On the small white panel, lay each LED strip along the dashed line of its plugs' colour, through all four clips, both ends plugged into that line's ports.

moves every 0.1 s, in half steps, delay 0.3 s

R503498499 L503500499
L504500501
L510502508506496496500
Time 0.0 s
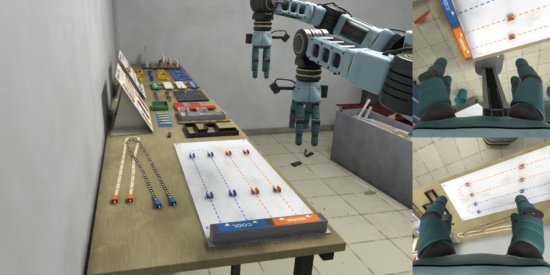C520 R545554564500600500491500400112t519434631i519566631m481566631r481434631e611512600 L561577472500600500509500600112t519566631i519434631m481434631r481566631e588532401

L520506521516490487500e501506498
Re497494497 L534508539528482477500e505506493
Re498496495 L548506559541472467500e506506490
Re500500496 L559498579552458454500e510510487
R503498499e496500494 L565482596561444438500e511514483
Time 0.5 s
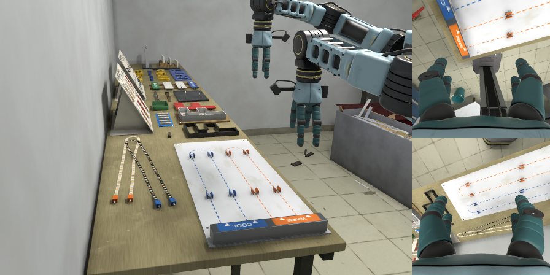C520 R545553564500600500491500400112t519434631i519566631m481566631r481434631e611511600 L563578475504600505506495600112t519566631i519434631m481434631r481566631e588533401

Re496506499 L562458610569428422500e514516480
L545432616573412406500e516516476
L511404614576394388500e520518471
L463386599574378370500e526524467
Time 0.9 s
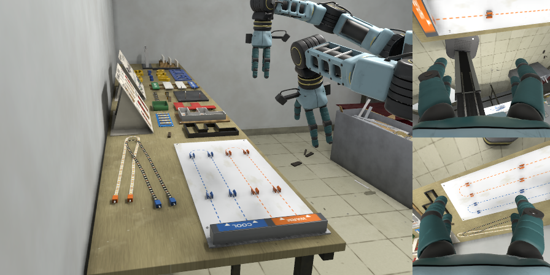C520 R545554564500600500491500400112t519434631i519566631m481566631r481434631e612511600 L573577488524590535478470593112t519566631i519434631m481434631r481566631e589534399

L405382573571366352500e525526469
L344400531566354335500e531526465
L294444484563348323500e530524467
L271500449556348322500e521526478
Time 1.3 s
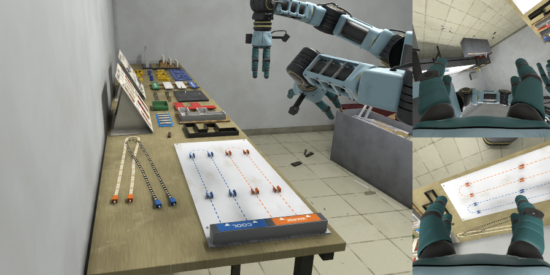C520 R545554564500600500491500400112t519434631i519566631m481566631r481434631e611512600 L574562508533547582416475548112t519566631i519434631m481434631r481566631e592536395

L283558441542360336500e499518504
L321608452525374353500e475516531
L372650465503390366500e463512546
L431684469482404369500e455510560
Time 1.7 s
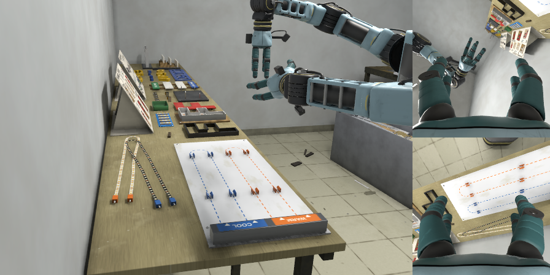C520 R545554564500600500491500400112t519434631i519566631m481566631r481434631e611511600 L542552508478508597423559477112t519566631i519434631m481434631r481566631e596539390

L474696456470410368500e456508562
L497676430467408376500e462510560
L508640409468406384500e471520551
L520606398470406396500e475520548
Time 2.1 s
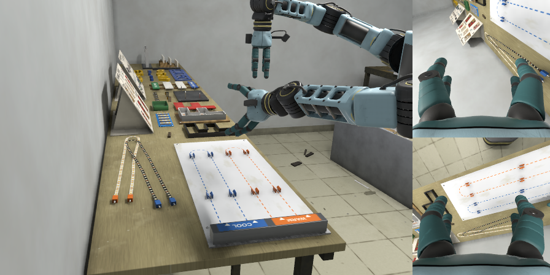C520 R545554564500600500491500400112t519434631i519566631m481566631r481434631e611512600 L519575501441539571506590456112t519566631i519434631m481434631r481566631e591541396

L540580404472412407500e482526540
L554560416473422416500e482522540
L564540430473434425500e486522535
L566526442476448435500e488518532
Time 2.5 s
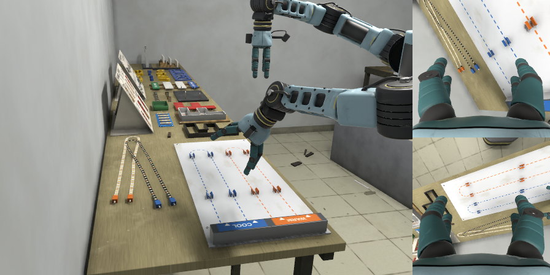C520 R545554564500600500491500400112t519434631i519566631m481566631r481434631e611511600 L520599486454583533575556465112t519566631i519434631m481434631r481566631e587543403

L560518450479458444500e492518525
L548512459482468459500e495516519
L535508466486478471500e497514514
L521506478
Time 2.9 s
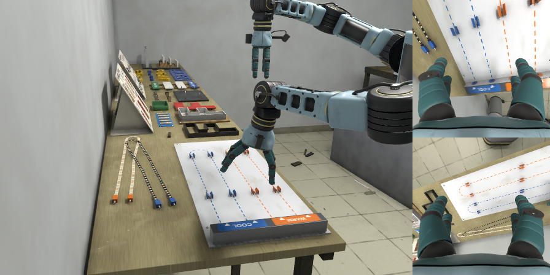C520 R545554564500600500491500400112t519434631i519566631m481566631r481434631e611512600 L530607475484598509598517492112t519566631i519434631m481434631r481566631e585547408

L513502490495494492500
L506500496
hold
hold
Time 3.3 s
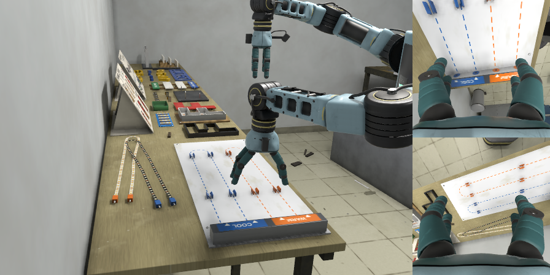C520 R545554564500600500491500400112t519434631i519566631m481566631r481434631e611511600 L535608469499600501600501503112t519566631i519434631m481434631r481566631e585549410

hold
hold
L503498499
L505498498
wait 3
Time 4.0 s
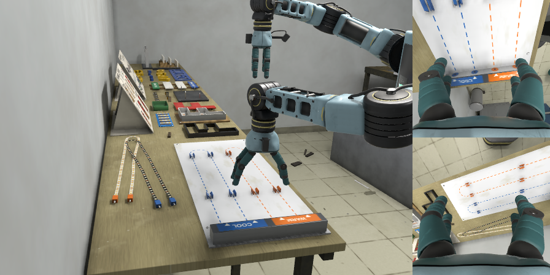C520 R545554564500600500491500400112t519434631i519566631m481566631r481434631e611511600 L536608469500600500600500504112t519566631i519434631m481434631r481566631e584549410

hold
R501504496498494499500
R497518486494482500500
R490538470487460499500e481532495
R485560451480438501500e472552494
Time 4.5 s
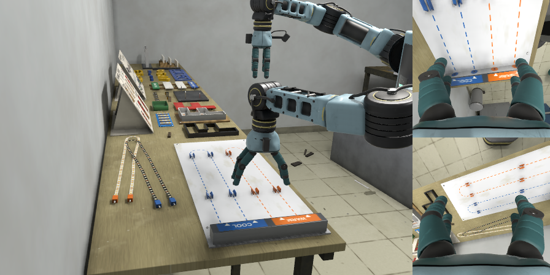C520 R545554564500600500491500400112t519434631i519566631m481566631r481434631e611511600 L536608469500600500600500504112t519566631i519434631m481434631r481566631e585549410

R482580437473418504500e468572494
R482600424462400509500e468588494
R485612417456390515500e471608493
R488622414448384523500e478620491 Le499500504
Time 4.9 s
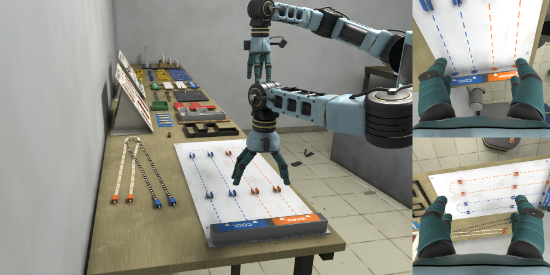C520 R543560558501600493515493401112t519434631i519566631m481566631r481434631e609515600 L536608469500600500600500504112t519566631i519434631m481434631r481566631e585549410

R491624417445386532500e490626492
R497622424444394540500e501628492
R501616436446406545500e514624492
R505606448449422549500e522616493
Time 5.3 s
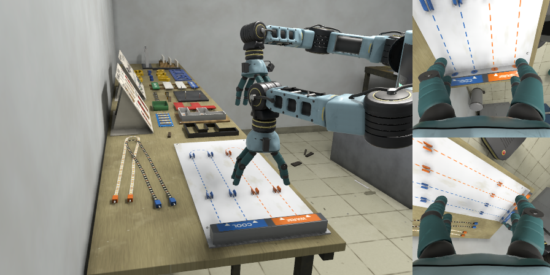C520 R540578545505595471569475432112t519434631i519566631m481566631r481434631e604531599 L536608469500600500600500504112t519566631i519434631m481434631r481566631e585549410

R508594462456436547500e526602493
R508578473465452540500e527584491
R508558484474466533500e522562493
R505538491485480522500
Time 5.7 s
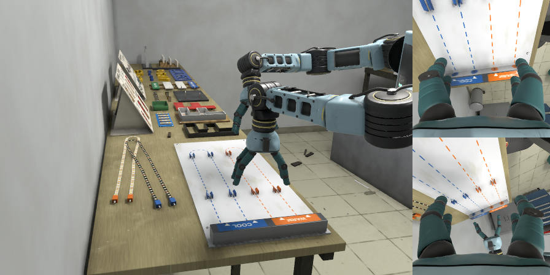C520 R540596534506584446597483483112t519434631i519566631m481566631r481434631e605550597 L536608469500600500600500504112t519566631i519434631m481434631r481566631e585549410

hold
hold
hold
hold
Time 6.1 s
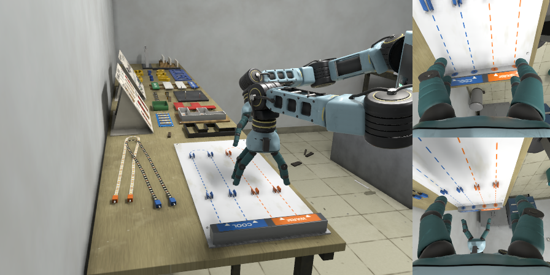C520 R540605531503577436600499504112t519434631i519566631m481566631r481434631e609561597 L536608469500600500600500504112t519566631i519434631m481434631r481566631e585549410

hold
hold
R504498500
hold
R505496498
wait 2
R503498499
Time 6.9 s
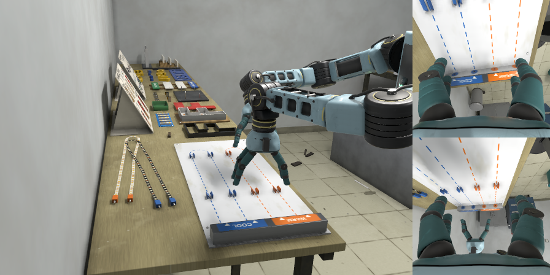C520 R540606531503577436600500504112t519434631i519566631m481566631r481434631e610562597 L536608469500600500600500504112t519566631i519434631m481434631r481566631e585549410

hold
hold
B503497502
B509490507
B516482514
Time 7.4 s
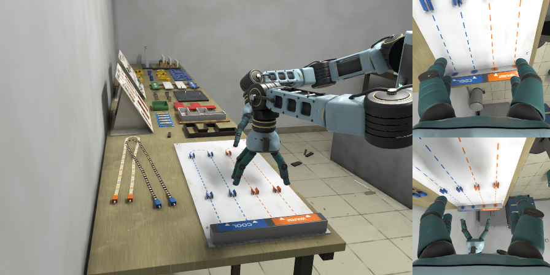C520 R541606531503577436600500504112t519434631i519566631m481566631r481434631e610562597 L536608469500600500600500504112t519566631i519434631m481434631r481566631e585549410

B524474520
L497500507 B531466525
B537460529
B541456533
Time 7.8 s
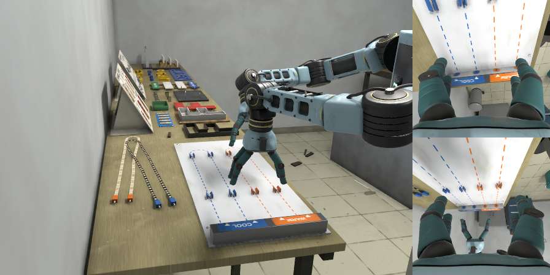C520 R536605532505577436600500507112t519434631i519566631m481566631r481434631e604562600 L533608470500600500600500507112t519566631i519434631m481434631r481566631e583549412

B543454535
B544453536
B544453535
B542455534
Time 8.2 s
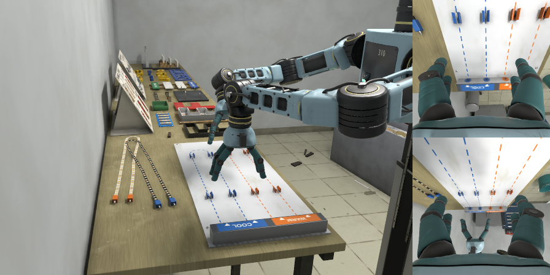C520 R517606539511577437599500516112t519434631i519566631m481566631r481434631e581562611 L520608477500600500599500516112t519566631i519434631m481434631r481566631e576549423

B538459531
B533464527
B527470522
B520478517
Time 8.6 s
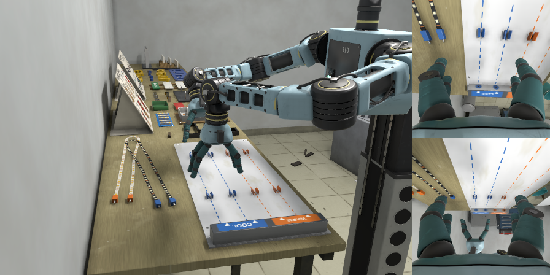C520 R495606545517577438596500527112t519434631i519566631m481566631r481434631e552562623 L505608483500600500596500526112t519566631i519434631m481434631r481566631e567549435

B513486510
B506494504
B509494500
B519487500
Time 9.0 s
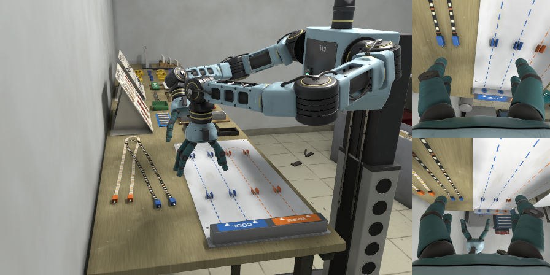C520 R483606547521577439595500533112t519434631i519566631m481566631r481434631e532562629 L496608486500600500595500532112t519566631i519434631m481434631r481566631e560549442

B530480500
R486508508 B536476500
B535477499
B527482500
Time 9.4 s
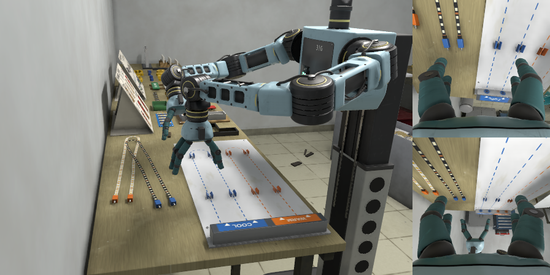C520 R478605548521577440594501533112t519434631i519566631m481566631r481434631e525562631 L491607487499600500595501533112t519566631i519434631m481434631r481566631e555549445

B514491500
hold
hold
hold
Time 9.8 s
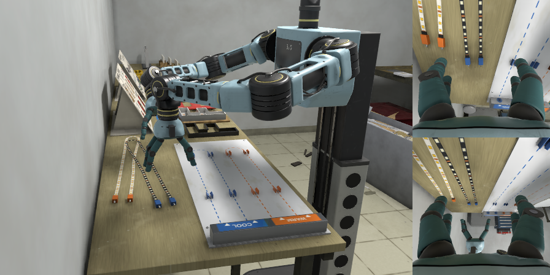C520 R460607556522576439595499533112t519434631i519566631m481566631r481434631e510562638 L473609495501600499595499532112t519566631i519434631m481434631r481566631e539549451

hold
hold
hold
hold
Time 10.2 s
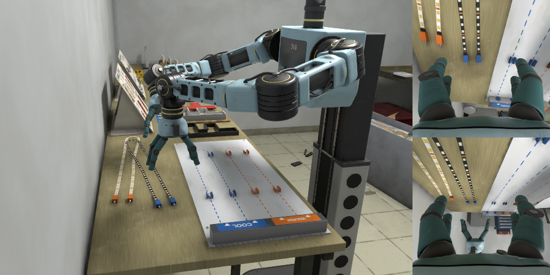C520 R463605554521577440594500533112t519434631i519566631m481566631r481434631e509562638 L476608494500600500595500532112t519566631i519434631m481434631r481566631e539549451

hold
hold
hold
hold
